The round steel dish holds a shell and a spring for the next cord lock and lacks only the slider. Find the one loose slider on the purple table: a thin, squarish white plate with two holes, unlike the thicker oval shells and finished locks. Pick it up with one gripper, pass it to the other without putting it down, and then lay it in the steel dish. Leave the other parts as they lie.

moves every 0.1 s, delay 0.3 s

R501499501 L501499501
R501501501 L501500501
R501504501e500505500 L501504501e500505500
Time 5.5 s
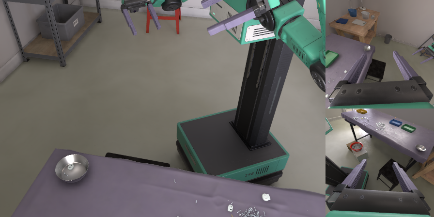C542 R487631501538551423410501456080e510637589 L524578414413549505493477597080e608612413

R500509501e499510499 L501509501e500510500
R500513501e499515499 L500513501e500514500
R501517500e500518500 L500517501e500518500
R501522500e501521501 L501521501e500522501
R501525501e502522501 L501525501e501525502
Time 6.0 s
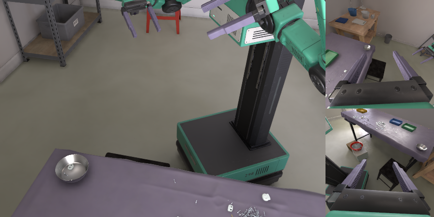C542 R487635501538552423410501456080e510641589 L524582414413549506493477597080e608616413

R501523501e501521500 L501523501e501523501
R500519501e500520500 L501519501e500520500
R500518501e499520500 L501518501e500519499
R501521501e500521500 L501521501e500521500
R501520501e500521500 L501520501e500520500
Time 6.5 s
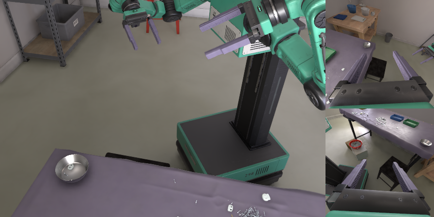C542 R487646501538552423410502456080e510650589 L524593414413549506493477597080e608627414

R501519501e500521499 L500519501e500520500
R501518501e500520499 L500518501e499519499
R500520501e500520500 L501519501e500520500
R500519501e499520500 L501519501e500520500
R501520500e499521500 L501519501e500520500
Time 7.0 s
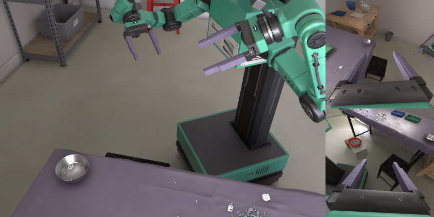C542 R487659501538552423410501456080e510664589 L524606414413549506493477597080e608640414

R501521500e500521500 L501520501e500521500
R501521501e500521500 L501521501e500521500
R500520501e500521500 L500520501e500521500
R500519501e500521499 L500519501e500520500
R501519501e500520499 L501518501e500519500
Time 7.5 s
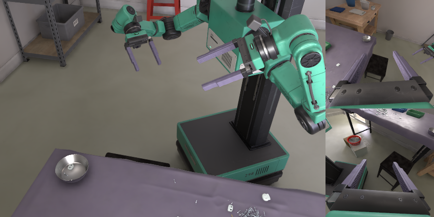C542 R487670501538552423410501456080e510676589 L524617414413549506493477597080e608652414

R501518501e500519500 L501518501e500519500
R500518500e499519500 L501518501e500519500
R500519500e499520500 L501519501e500520500
R501520501e500521500 L500520501e500521500
R501519501e500520500 L500519501e499520500
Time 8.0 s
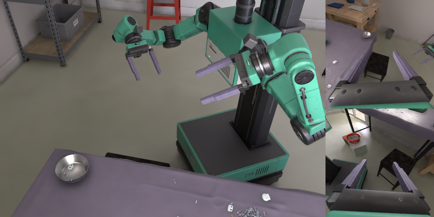C542 R487681501538552423410501456080e510687589 L524628414413549506493477597080e608663414

R501516501e499519499 L501516501e499517499
R500512500e497517499 L501512500e499513498
R500507500e498511499 L501507501e499508499
R500503501
L501500501
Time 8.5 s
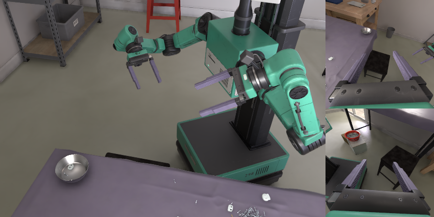C542 R487690501538552423410501456080e510695589 L524637414413549506493477597080e608671414

hold
hold
hold
L505503488500496499500
L509506475500492497500
L511507470500488495500
